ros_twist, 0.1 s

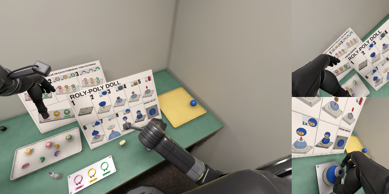R 347 -156 68, 0 0 -100, 81 -59 0, 17, tips 17 24 107, 18 68 108, 6 45 63, -10 43 55, -22 42 50. L 439 196 342, 0 0 -100, -100 0 0, 96, tips 15 12 123, 21 -106 124, 4 -106 125, -13 -107 122, -28 -104 102. Base. Camera 66 -24 674, 64 -21 -74, -32 -95 0

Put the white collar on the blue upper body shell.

right_twist: {linear: {x: -0.006, y: -0.002, z: -0.023}, angular: {x: 0.00, y: 0.00, z: 0.00}}
right_gripper: {position: 0.002}
right_thumb: {thumb_x: 0.000, thumb_y: 0.000, thumb_z: 0.000}
right_index: {index_x: 0.000, index_y: 0.000, index_z: 0.000}
right_middle: {middle_x: 0.000, middle_y: 0.000, middle_z: 0.000}
right_ring: {ring_x: 0.000, ring_y: 0.000, ring_z: 0.000}
right_little: {little_x: 0.000, little_y: 0.000, little_z: 0.000}
left_twist: {linear: {x: 0.000, y: 0.000, z: 0.000}, angular: {x: 0.00, y: 0.00, z: 0.00}}
left_gripper: {position: 0.096}
left_thumb: {thumb_x: 0.000, thumb_y: 0.000, thumb_z: 0.000}
left_index: {index_x: 0.000, index_y: 0.000, index_z: 0.000}
left_middle: {middle_x: 0.000, middle_y: 0.000, middle_z: 0.000}
left_ring: {ring_x: 0.000, ring_y: 0.000, ring_z: 0.000}
left_little: {little_x: 0.000, little_y: 0.000, little_z: 0.000}
cmd_vel: {linear: {x: 0.000, y: 0.000}, angular: {z: 0.00}}
